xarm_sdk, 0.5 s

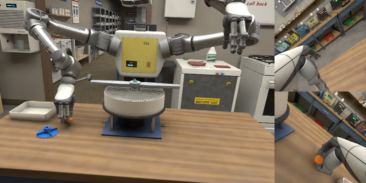R 602 -273 851, -1 0 -100, 100 0 -1, 25, tips 15 29 134, 26 70 135, 7 70 135, -11 46 60. L 671 324 1186, 0 0 -100, -100 0 0, 104, tips 9 10 133, 26 -112 135, 6 -113 135, -11 -44 71. Base. Camera 1382 57 1245, -95 -5 -31, -6 100 4
right.set_servo_cartesian([601.7, -273.1, 851.1, -179.7, 0.0, 89.9])
right.set_gripper_position(204)
right.move_thumb(15.0, 28.7, 133.7)
right.move_index(26.0, 70.0, 134.8)
right.move_middle(7.3, 69.6, 135.1)
right.move_ring(-10.8, 46.2, 60.0)
left.set_servo_cartesian([671.3, 324.2, 1185.7, 179.9, 0.1, -90.0])
left.set_gripper_position(850)
left.move_thumb(8.7, 10.1, 133.0)
left.move_index(25.8, -112.4, 134.9)
left.move_middle(6.5, -112.6, 135.3)
left.move_ring(-10.6, -43.5, 71.3)
base.move(0.0, 0.0, 0.0)

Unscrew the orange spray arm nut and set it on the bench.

right.set_servo_cartesian([601.3, -273.2, 834.1, -179.8, 0.1, 89.9])
right.set_gripper_position(80)
right.move_thumb(13.9, 53.1, 125.8)
right.move_index(23.6, 58.9, 131.7)
right.move_middle(6.5, 57.8, 130.3)
right.move_ring(-10.8, 47.2, 60.0)
left.set_servo_cartesian([671.1, 324.3, 1185.7, 179.9, 0.0, -90.0])
left.move_thumb(8.8, 10.0, 133.1)
left.move_index(25.9, -112.4, 134.8)
left.move_ring(-10.9, -43.9, 71.6)
